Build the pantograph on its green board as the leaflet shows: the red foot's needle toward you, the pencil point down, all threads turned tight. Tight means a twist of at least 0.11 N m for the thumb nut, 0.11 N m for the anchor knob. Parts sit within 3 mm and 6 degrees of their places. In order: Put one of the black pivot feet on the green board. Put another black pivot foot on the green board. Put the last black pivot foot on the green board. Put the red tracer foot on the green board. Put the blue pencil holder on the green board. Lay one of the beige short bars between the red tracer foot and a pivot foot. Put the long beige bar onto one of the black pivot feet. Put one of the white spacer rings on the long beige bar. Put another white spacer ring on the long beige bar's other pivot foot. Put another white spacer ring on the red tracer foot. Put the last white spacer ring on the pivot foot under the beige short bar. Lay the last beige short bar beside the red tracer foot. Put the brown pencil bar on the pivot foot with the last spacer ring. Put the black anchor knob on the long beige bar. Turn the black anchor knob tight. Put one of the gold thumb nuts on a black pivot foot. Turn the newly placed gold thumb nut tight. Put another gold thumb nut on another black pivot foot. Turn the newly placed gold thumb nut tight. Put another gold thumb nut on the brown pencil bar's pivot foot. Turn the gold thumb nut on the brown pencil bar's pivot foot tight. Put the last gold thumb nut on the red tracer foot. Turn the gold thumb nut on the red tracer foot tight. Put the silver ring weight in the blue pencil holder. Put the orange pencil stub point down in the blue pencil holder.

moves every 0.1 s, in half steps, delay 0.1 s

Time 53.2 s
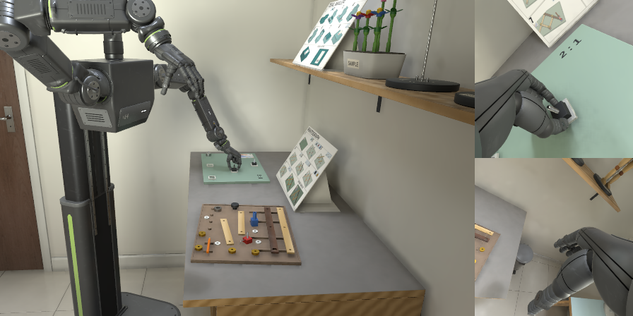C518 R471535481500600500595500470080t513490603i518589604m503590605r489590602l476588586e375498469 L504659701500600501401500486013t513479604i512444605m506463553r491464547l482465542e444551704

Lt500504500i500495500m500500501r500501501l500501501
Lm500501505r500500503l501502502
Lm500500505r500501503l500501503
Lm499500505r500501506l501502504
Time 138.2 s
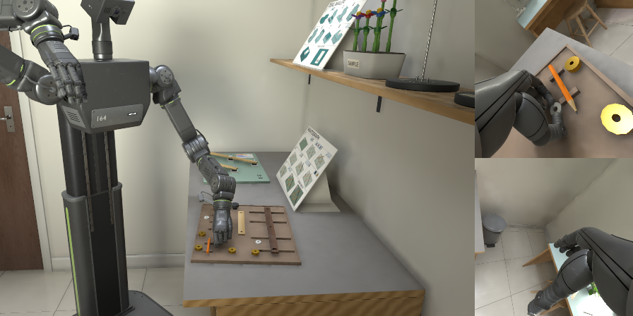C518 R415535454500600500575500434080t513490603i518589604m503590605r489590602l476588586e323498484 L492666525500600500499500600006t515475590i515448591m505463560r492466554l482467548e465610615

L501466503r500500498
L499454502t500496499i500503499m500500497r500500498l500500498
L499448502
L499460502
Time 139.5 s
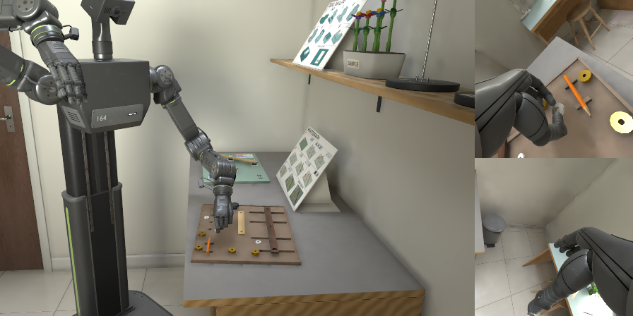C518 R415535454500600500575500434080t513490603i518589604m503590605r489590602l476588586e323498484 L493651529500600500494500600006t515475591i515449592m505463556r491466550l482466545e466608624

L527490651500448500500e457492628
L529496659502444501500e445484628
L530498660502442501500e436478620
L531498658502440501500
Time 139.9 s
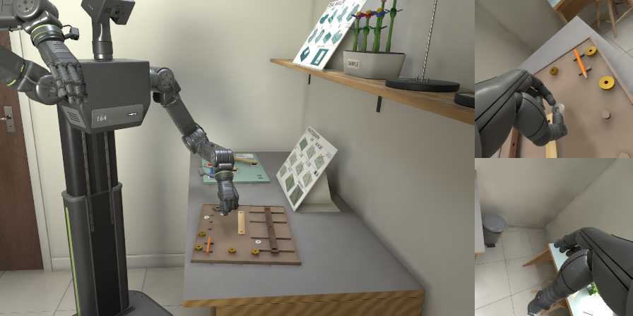C518 R415535454500600500575500434080t513490603i518589604m503590605r489590602l476588586e323498484 L497649551500600500467500594006t515475591i515449592m505463556r491466550l482466545e460607642

L530500657503440499500
L529498659503438499500
L529498662503434499500
L529498662500432500500
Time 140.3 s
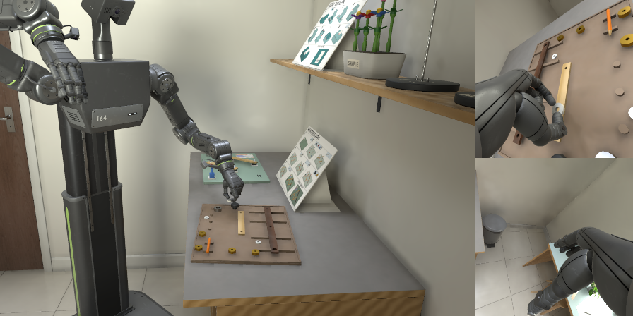C518 R415535454500600500575500434080t513490603i518589604m503590605r489590602l476588586e323498484 L502648579499600500435500576006t515475591i515449592m505463556r491466550l482466545e447601660

L529500662500430500500
L529500662503430499500
L528500661503430499500
L528500661503432499500
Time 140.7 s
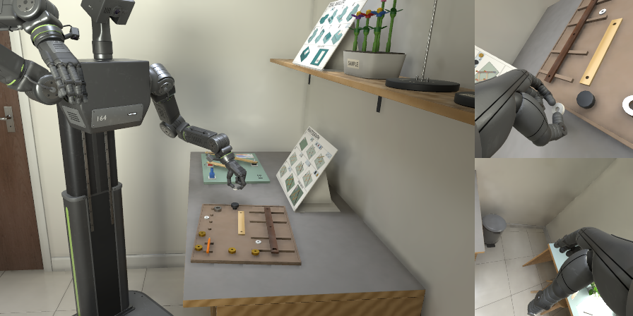C518 R415535454500600500575500434080t513490603i518589604m503590605r489590602l476588586e323498483 L508648611499600499408500538006t515475591i515449592m505463556r491466550l482466545e428597668

L528500661502434501500
L529498662502436501500
L529498662502438501500
L528500661503440499500
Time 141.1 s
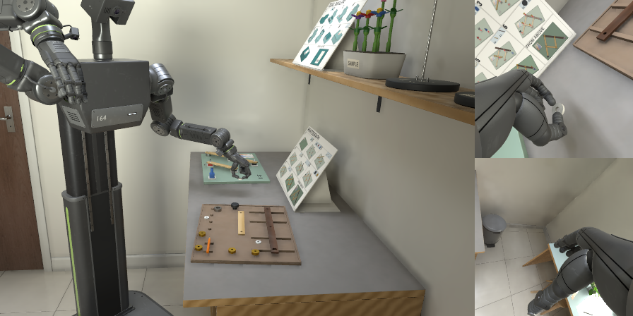C518 R415535454500600500575500434080t513490603i518589604m503590605r489590602l476588586e323498484 L513647639499600498400499500006t515475591i515449592m505463556r491466550l482466545e421596668

L528500661503442499500
L528500661503446499500
L528500661500448500500
L528500661500450500500
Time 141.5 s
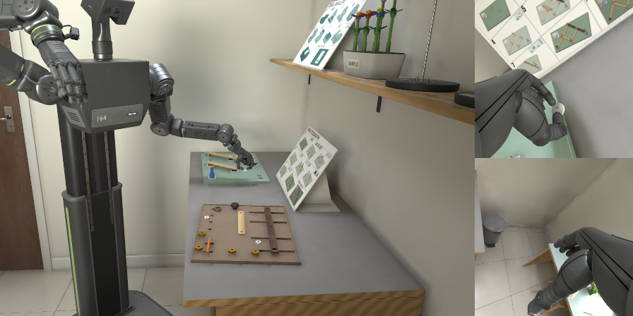C518 R415535454500600500575500434080t513490603i518589604m503590605r489590602l476588586e323498484 L518647667500600498406499466006t515475591i515449592m505463556r491466550l482466545e422596669

L526500660500454500500
L529498659503456499500
L529498659503458499500
L527498658502460501500
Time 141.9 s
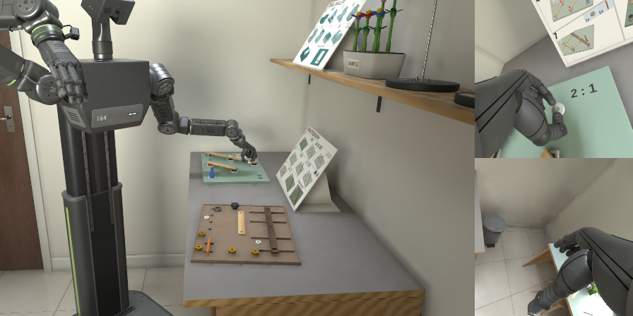C518 R415535455500600500575500434080t513490603i518589604m503590605r489590602l476588586e323498484 L523647695500600498419499441006t515475591i515449592m505463556r491466550l482466545e432594671

L527498658502462501500
L525502650503464499500
L518520618503472499500
L511540579503482499500
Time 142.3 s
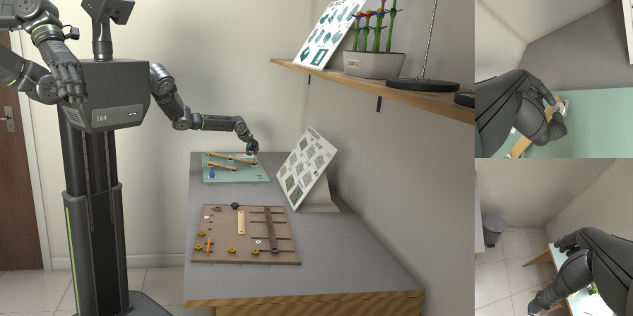C518 R415535455500600500575500434080t513490603i518589604m503590605r489590602l476588586e323498484 L528647723500600497434498425006t515475591i515449592m505463556r491466550l482466545e448588673

L503536539503490499500
L500520516
hold
Lt501497499
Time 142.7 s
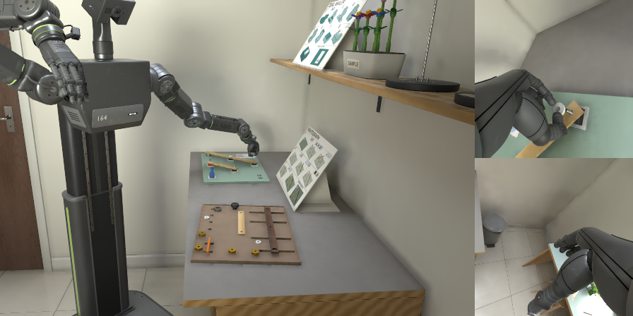C518 R415535455500600500575500434080t513490603i518589604m503590605r489590602l476588586e323498484 L529652730501600498439499421006t515475591i515449592m505463556r491466550l482466545e455586672

L496500500m500500501l500500501
Lr500500501
hold
hold
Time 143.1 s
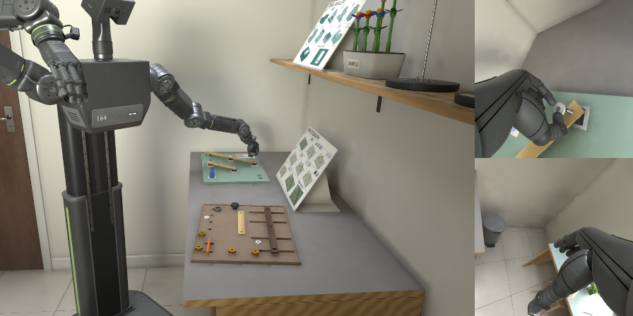C518 R415535455500600500575500434080t513490603i518589604m503590605r489590602l476588586e323498484 L529652730501600498439499421006t515475591i515449592m505463556r491466550l482466545e455586671

hold
hold
L497498498
hold
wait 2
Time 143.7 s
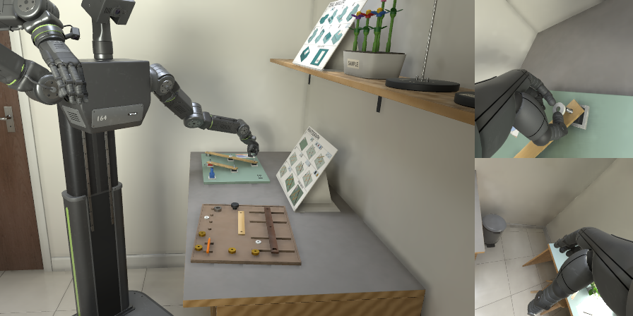C518 R415535455500600500575500434080t513490603i518589604m503590605r489590602l476588586e323498484 L529652730501600499439499421006t515475591i515449592m505463556r491466551l482466546e454587672

L502500497499500495500
L504502493497500489500
L504508493
L502512497
L499516497
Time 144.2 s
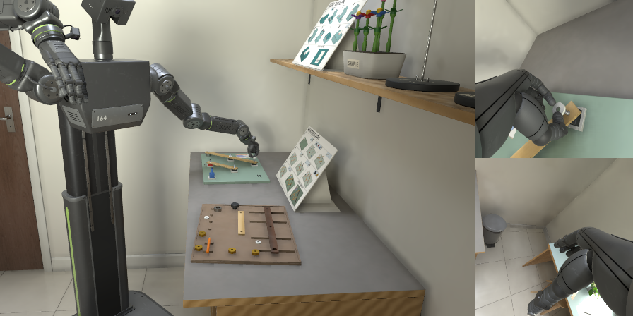C518 R415535455500600500575500434080t513490603i518589604m503590605r489590602l476588586e323498484 L530653729505600497439501421006t515475591i515449592m505463556r491466551l482466546e454588671

L498518499
L498518499
L497518501
hold
